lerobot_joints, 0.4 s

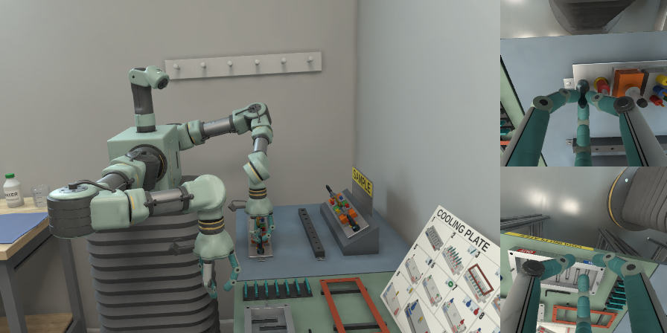R joints 72 101 -76 132 -122 103 108, 259 -463 985, 0 0 -100, 31 95 0, 30, tips 0 -22 147, 20 12 147, -20 12 147. L joints 105 0 -120 108 -102 67 -159, 380 -51 920, 0 0 -100, -46 89 0, 9, tips 0 12 146, 12 -7 146, -10 -6 146. Torso joints 400. Base. Camera 347 -1332 1502, 1 97 -25, 100 -2 -6
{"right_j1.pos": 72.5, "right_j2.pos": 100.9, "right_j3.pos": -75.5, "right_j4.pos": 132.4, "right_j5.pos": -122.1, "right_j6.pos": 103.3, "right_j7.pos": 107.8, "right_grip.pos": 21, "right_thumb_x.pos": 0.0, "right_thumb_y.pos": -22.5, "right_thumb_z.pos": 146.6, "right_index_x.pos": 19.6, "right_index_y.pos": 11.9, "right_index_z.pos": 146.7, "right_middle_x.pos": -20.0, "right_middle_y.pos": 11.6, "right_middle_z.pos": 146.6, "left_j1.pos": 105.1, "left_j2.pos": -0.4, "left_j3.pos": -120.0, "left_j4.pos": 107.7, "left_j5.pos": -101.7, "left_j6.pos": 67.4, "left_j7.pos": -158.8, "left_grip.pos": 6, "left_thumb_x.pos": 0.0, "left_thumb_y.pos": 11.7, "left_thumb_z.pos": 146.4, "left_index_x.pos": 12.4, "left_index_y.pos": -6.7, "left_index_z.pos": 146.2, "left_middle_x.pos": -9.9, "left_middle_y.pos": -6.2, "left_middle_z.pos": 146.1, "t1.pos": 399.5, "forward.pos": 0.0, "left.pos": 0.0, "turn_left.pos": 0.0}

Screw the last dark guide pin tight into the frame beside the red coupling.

{"right_j1.pos": 72.5, "right_j2.pos": 100.9, "right_j3.pos": -75.5, "right_j4.pos": 132.5, "right_j5.pos": -122.1, "right_j6.pos": 103.3, "right_j7.pos": 107.8, "right_grip.pos": 21, "right_thumb_x.pos": 0.0, "right_thumb_y.pos": -22.5, "right_thumb_z.pos": 146.7, "right_index_x.pos": 19.7, "right_index_y.pos": 11.9, "right_index_z.pos": 146.6, "right_middle_x.pos": -19.4, "right_middle_y.pos": 11.6, "right_middle_z.pos": 146.9, "left_j1.pos": 103.7, "left_j2.pos": 0.5, "left_j3.pos": -118.3, "left_j4.pos": 107.9, "left_j5.pos": -104.0, "left_j6.pos": 69.6, "left_j7.pos": -131.2, "left_grip.pos": 14, "left_thumb_x.pos": 0.0, "left_thumb_y.pos": 17.9, "left_thumb_z.pos": 146.5, "left_index_x.pos": 17.1, "left_index_y.pos": -9.3, "left_index_z.pos": 146.5, "left_middle_x.pos": -14.7, "left_middle_y.pos": -8.9, "left_middle_z.pos": 146.1, "t1.pos": 399.5, "forward.pos": 0.0, "left.pos": 0.0, "turn_left.pos": 0.0}
